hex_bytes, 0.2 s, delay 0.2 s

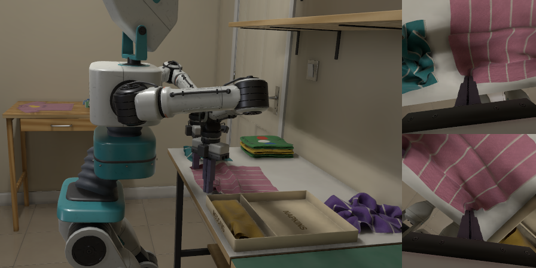R 47 499 1300, 0 100 0, 72 0 -69, 2. L 2 493 1538, 0 100 0, 22 0 -98, 2. Base. Camera 513, 1 23 97, 100 -5 0

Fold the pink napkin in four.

7EA7FD7577FB7F489EFFF8007FD7777E67EF7FFFFF800800800
